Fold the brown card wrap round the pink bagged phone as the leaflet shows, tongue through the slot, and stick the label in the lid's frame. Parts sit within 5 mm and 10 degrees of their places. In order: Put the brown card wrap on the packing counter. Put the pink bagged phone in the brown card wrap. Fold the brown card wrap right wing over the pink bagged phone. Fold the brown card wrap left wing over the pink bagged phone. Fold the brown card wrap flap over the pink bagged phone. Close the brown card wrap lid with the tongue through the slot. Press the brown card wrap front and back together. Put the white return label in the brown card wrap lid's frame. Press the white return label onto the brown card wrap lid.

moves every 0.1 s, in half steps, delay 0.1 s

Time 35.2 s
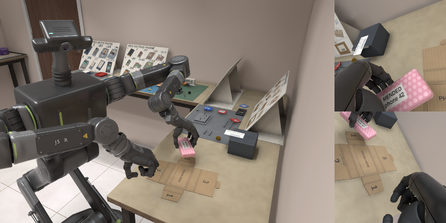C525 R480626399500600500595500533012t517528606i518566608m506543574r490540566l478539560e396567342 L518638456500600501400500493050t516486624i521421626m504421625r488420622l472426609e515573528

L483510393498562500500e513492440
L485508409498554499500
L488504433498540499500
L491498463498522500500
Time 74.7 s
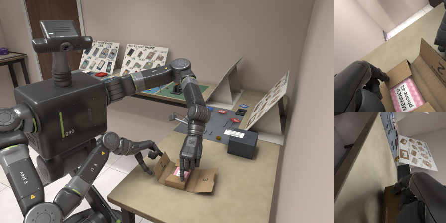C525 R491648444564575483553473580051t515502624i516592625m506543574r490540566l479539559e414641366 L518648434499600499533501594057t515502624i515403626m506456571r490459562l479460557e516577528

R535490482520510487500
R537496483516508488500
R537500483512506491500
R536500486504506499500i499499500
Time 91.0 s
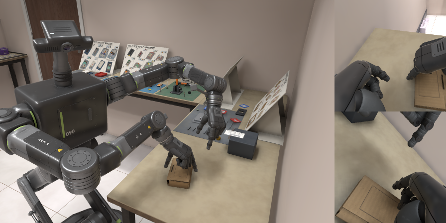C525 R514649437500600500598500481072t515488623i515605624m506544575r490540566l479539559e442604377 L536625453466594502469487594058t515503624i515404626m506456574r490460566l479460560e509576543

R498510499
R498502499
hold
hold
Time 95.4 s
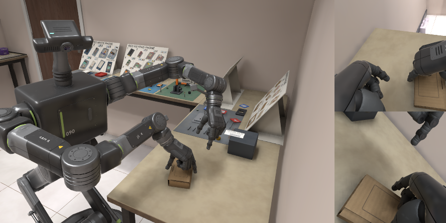C525 R514650437500600500598500480066t515492624i515602625m506543574r490540566l479539559e442601378 L536625453466594502469487594058t515503624i515404626m506456574r490460566l479460560e509576543

hold
Rt500502500i500495500
Rt500508500i500489500
Rt500512500i500486500
Ri500486500
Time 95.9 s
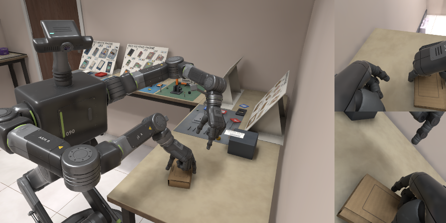C525 R514650437500600500598500480056t515497625i516593625m506543574r490540566l479539559e442601378 L536625453466594502469487594058t515503624i515404626m506456574r490460566l479460560e509576543

Rt500499500i500494501
Rt500510503i500486501m500500498r500500498l500500498
Rt501522503i501478500m500500497r500500497
Rt501527502i502476499m500500497l501500497
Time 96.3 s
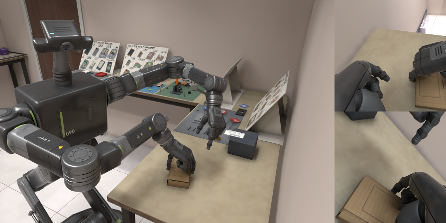C525 R514650437500600500598500480055t515496625i515589625m506543573r490540565l479539559e442601378 L536625453466594502469487594058t515503624i515404626m506456574r490460566l479460560e509576543

Rt501528501i502476498m500500497r500500497
Rm500500497r500500497l501501497
Ri501475498m500500497
Rt500526501m500500497r500500497l500500498
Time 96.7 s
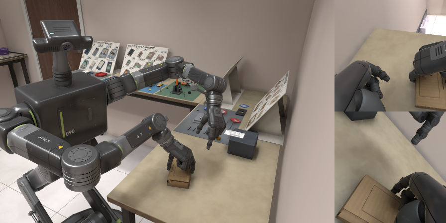C525 R514650437500600500598500480053t515498625i515589625m506543569r490540561l479540555e442601378 L536625453466594502469487594058t515503624i515404626m506456574r490460566l479460560e509576543

Rm500500497l500500498
Rm501500497r500501497l500500498
R496498499t501513501i501487500m500500499r500500499l500500499
R494498499t501500500i501500500m500500502r500500501l500500501
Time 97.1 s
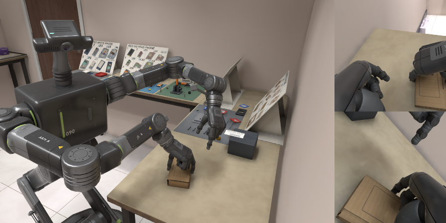C525 R514650437500600500598500480053t515498625i515589625m506543565r490541558l479540553e442601378 L536625453466594502469487594058t515503624i515404626m506456574r490460566l479460560e509576543

R492488502502498500500t500499500i500501500
R494472501t500499500i500501500
R498450499t500499500i500501500r500500501e504470501
R498432499t500498500i500503500l501500501e504458501
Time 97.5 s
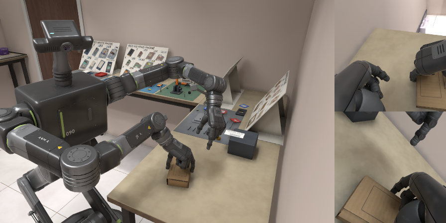C525 R514647437500600501598500481056t515496625i515591625m506543567r490540560l478540554e442599377 L536625453466594502469487594058t515503624i515404626m506456574r490460566l479460560e509576543

R498438500t500495499i500510500m500500503r500500502l501499502
R496464501m500500505l501499503
Rt500499500m500500505r500500502
Rt500501500m500500504r500500502l500500502
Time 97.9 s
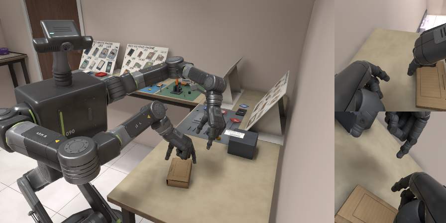C525 R513638438500600500598500481066t515492624i515601625m506543571r490540562l479539556e443594377 L536625453466594502469487594058t515503624i515404626m506456574r490460566l479460560e509576543

Rr500500502l500500502
R497496497498498500500t500502500i500498500r500500503l500500503 L500498502501500498500t501497500i500501500
R495488477496484501500t500508500i500493500l500500502e489486478 L523506517512498483500t501492500i500507500
R489478453494466501500t500504501i500495501e473476453 L549514536524498464500t501488500i500511500
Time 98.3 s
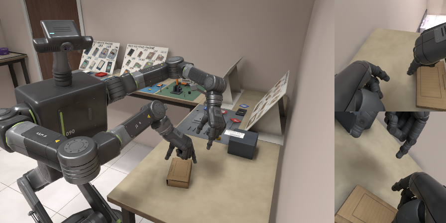C525 R513637437500600500598500482063t515493624i515599626m506543574r490540565l479539559e442593375 L537625454467594503469487594056t515501624i515405626m506456574r490460566l479460560e509576543

R484470432492450500500t500518503i500484503m500500498r500500499l500501498e455476432 L576508544532500441500t500489500i500510500
R482466422490442500500t500499500i500497500m500500501r500500501l500501500 L593492540530504427500t500489500i500510500
R481464418490438500500t500501498i500501498m500500501r500500501 L598470522523510421500t500489500i500510500
R480464416490436500500t500492498i500507498r500500501l500500501 L595452504514516421500t500490500i500510500
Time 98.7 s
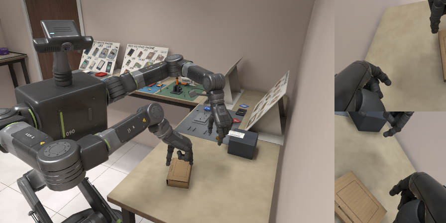C525 R511632423500600493599501517047t515503626i515588627m506543574r490540566l479540559e432589361 L555626462507597522463482591035t515487625i515418626m506456574r490460566l479460560e508573543

R482464416489436498500t500499499i500502499 L579434479505528423500t500491500i500512500
R480464416489436496500t500509501i500488501m500500499r500500499l500500499 L558426458499540426500t500492500i500506500
R480464414490436494500t501525500i501473499m500500497r500500497l500500498 L526426436497554435500t500498500i500506500e497494503
R481466418490438494500t500499500i500501500m500501500r499500500l501500500 L495436425497564445500t500497500e497494503
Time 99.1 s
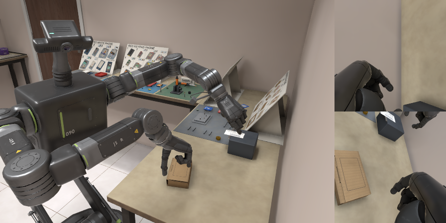C525 R508625406506599487582502558045t515505625i515586626m506543574r490540566l478540559e422590352 L572613457558580517478496597019t515476625i515429626m506456574r490460566l479460560e508572544

R484472430492448494500t500492499i500511499m500500501r500500501 L462456427505572458500t500498499i500506499m500500499r500500499l500500499
R486476448495458495500l500500501 L438480434512576471500t500498500i500501500m500500499r500500499l500501500
R491486471498476499500 L420510455525574482500m500500501r499500500
R495494489 L413532477534572488500i499499500m500500501r500500501
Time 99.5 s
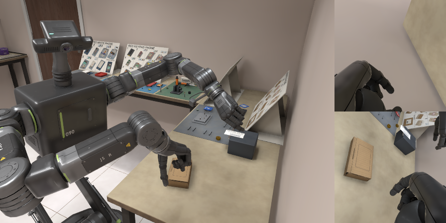C525 R506620393515598487558502581050t515503625i515591625m506543574r490540566l479539559e418591349 L565605442578561485526491596015t515474624i516433626m506456574r490460566l479461559e508572544

R498498499 L415552507548566493500
L428562535558558493500
L448564559568546490500e499486496
L471560579573536485500e501488494
